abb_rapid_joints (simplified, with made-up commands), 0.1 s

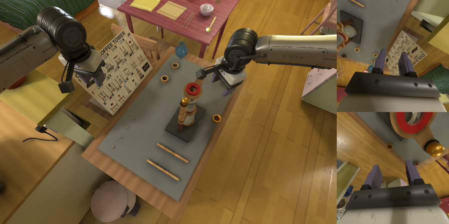R joints 105 51 -119 104 -85 71 128, 516 -294 345, 1 0 -100, 98 20 1, 58. L joints 92 27 -89 82 91 -92 -155, 600 129 417, 0 0 -100, 49 87 0, 33. Torso joints 748. Base. Head -15 63. Camera 221 -16 837, 43 -11 -89, -25 -97 0
T_ROB_R: MoveAbsJ [105.2,51.3,-118.9,104.3,-85.1,71.1,128.5], v10, fine, tool0;
T_ROB_R: g_MoveTo 58.3;
T_ROB_L: MoveAbsJ [91.8,27.1,-89.0,82.2,91.0,-92.0,-154.6], v10, fine, tool0;
T_ROB_L: g_MoveTo 33.2;
Set_torso [748.2];
Set_base [0.0,0.0,0.0];
Set_head [-14.6,63.3];

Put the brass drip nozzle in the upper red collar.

T_ROB_R: MoveAbsJ [102.8,56.1,-121.8,104.2,-88.0,67.7,124.9], v400, fine, tool0;
T_ROB_L: MoveAbsJ [91.8,27.1,-89.0,82.2,91.1,-92.1,-154.6], v10, fine, tool0;
Set_base [0.0,-0.1,0.0];
Set_head [-14.4,63.3];
